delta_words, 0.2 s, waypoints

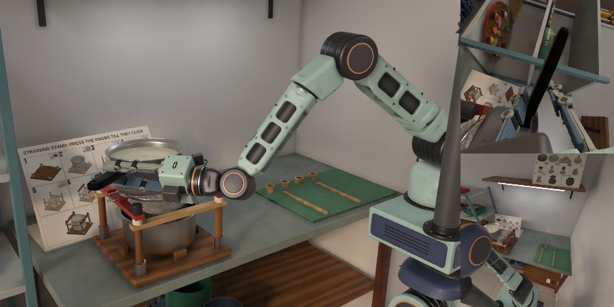R -250 395 1032, -96 3 28, -17 -86 -48, 39. Base. Camera 1551, 0 32 95, 100 -1 0

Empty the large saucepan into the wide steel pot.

R right 3 up 8 away 2 tipaway 5 tipright 1 close 39 B500499500
